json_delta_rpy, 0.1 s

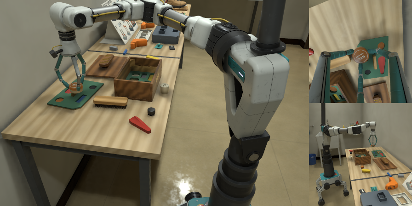R 621 -347 108, 1 0 -100, 45 -89 1, 50, tips 0 -30 199, 28 16 199, -27 16 199. Base. Camera 399 601 633, -10 -83 -55, -99 11 2

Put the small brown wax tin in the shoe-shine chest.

{"arm": {"position": {"x": -20.4, "y": -9.1, "z": 5.8}, "rotation": {"roll": 0.1, "pitch": -0.1, "yaw": -1.0}, "grip": 0.20}}
